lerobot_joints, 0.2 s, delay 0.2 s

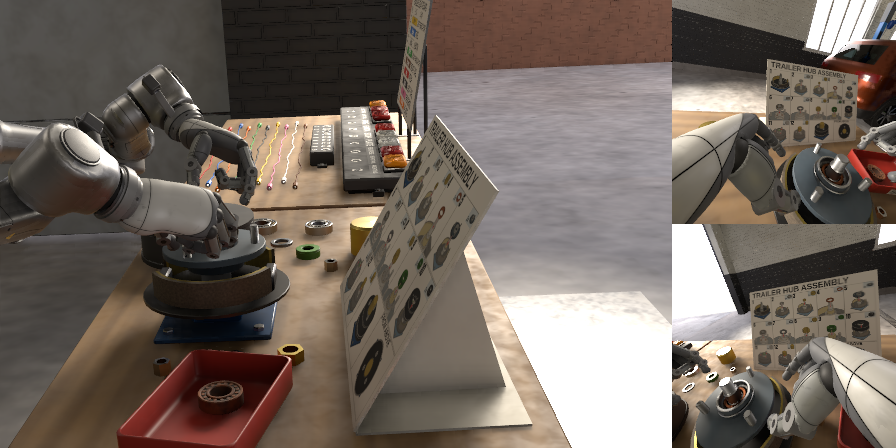R joints 69 74 -64 134 51 -45 111, 595 -95 154, 1 70 -71, 100 -3 -2, 35, tips 13 16 134, 16 86 135, 7 47 80, -11 44 71. L joints 49 60 -34 134 57 -65 96, 595 104 154, 1 -70 -71, -100 -4 2, 34, tips 13 -15 134, 16 -85 135, 6 -47 80, -11 -44 71. Torso joints 544. Base. Camera 789 -1104 487, -2 95 -30, 100 1 -4
{"right_j1.pos": 68.8, "right_j2.pos": 73.7, "right_j3.pos": -64.3, "right_j4.pos": 134.1, "right_j5.pos": 51.3, "right_j6.pos": -44.7, "right_j7.pos": 111.2, "right_grip.pos": 33, "right_thumb_x.pos": 12.9, "right_thumb_y.pos": 15.7, "right_thumb_z.pos": 133.8, "right_index_x.pos": 16.2, "right_index_y.pos": 85.8, "right_index_z.pos": 135.4, "right_middle_x.pos": 7.0, "right_middle_y.pos": 47.2, "right_middle_z.pos": 80.4, "right_ring_x.pos": -11.1, "right_ring_y.pos": 43.6, "right_ring_z.pos": 70.9, "left_j1.pos": 48.6, "left_j2.pos": 59.6, "left_j3.pos": -33.9, "left_j4.pos": 133.8, "left_j5.pos": 56.7, "left_j6.pos": -65.4, "left_j7.pos": 96.4, "left_grip.pos": 33, "left_thumb_x.pos": 12.8, "left_thumb_y.pos": -15.3, "left_thumb_z.pos": 134.0, "left_index_x.pos": 16.5, "left_index_y.pos": -84.6, "left_index_z.pos": 134.8, "left_middle_x.pos": 6.4, "left_middle_y.pos": -47.3, "left_middle_z.pos": 79.7, "left_ring_x.pos": -10.7, "left_ring_y.pos": -43.5, "left_ring_z.pos": 70.5, "t1.pos": 544.2, "forward.pos": 0.0, "left.pos": 0.0, "turn_left.pos": 0.0}

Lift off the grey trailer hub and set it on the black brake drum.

{"right_j1.pos": 69.0, "right_j2.pos": 73.0, "right_j3.pos": -64.0, "right_j4.pos": 134.3, "right_j5.pos": 50.9, "right_j6.pos": -45.4, "right_j7.pos": 112.1, "right_grip.pos": 33, "right_thumb_x.pos": 12.7, "right_thumb_y.pos": 15.9, "right_thumb_z.pos": 133.8, "right_index_x.pos": 16.2, "right_index_y.pos": 85.6, "right_index_z.pos": 135.4, "right_middle_x.pos": 7.0, "right_middle_y.pos": 47.2, "right_middle_z.pos": 80.5, "right_ring_x.pos": -11.1, "right_ring_y.pos": 43.8, "right_ring_z.pos": 70.7, "left_j1.pos": 49.0, "left_j2.pos": 59.0, "left_j3.pos": -34.2, "left_j4.pos": 134.2, "left_j5.pos": 56.1, "left_j6.pos": -66.1, "left_j7.pos": 97.4, "left_grip.pos": 34, "left_thumb_x.pos": 12.8, "left_thumb_y.pos": -15.6, "left_thumb_z.pos": 134.9, "left_index_x.pos": 16.2, "left_index_y.pos": -86.1, "left_index_z.pos": 134.5, "left_middle_x.pos": 6.3, "left_middle_y.pos": -47.6, "left_middle_z.pos": 79.9, "left_ring_x.pos": -10.8, "left_ring_y.pos": -43.5, "left_ring_z.pos": 70.8, "t1.pos": 544.2, "forward.pos": 0.0, "left.pos": 0.0, "turn_left.pos": 0.0}
